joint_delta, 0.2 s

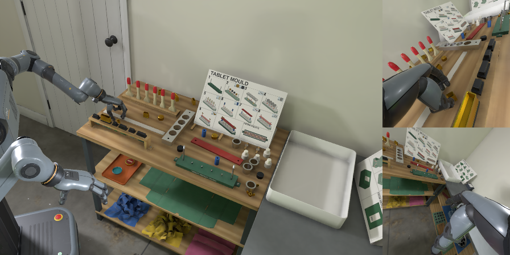R joints -28 65 67 130 88 -96 13, 355 -492 335, 0 0 -100, 100 0 0, 96, tips 17 -13 122, 29 106 123, 6 107 125, -18 107 121. L joints 22 71 -48 123 25 -52 81, 551 213 50, 7 -23 -97, -99 -13 -4, 29, tips 17 -24 123, 26 -70 124, 6 -70 124, -13 -40 67. Torso joints 628. Base. Camera 414 -1166 1161, 28 71 -65, 95 -32 7

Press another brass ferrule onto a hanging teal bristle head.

R500500499500500501500500 L498496498496493502501501t500501500i500499500r500500500 B500500500
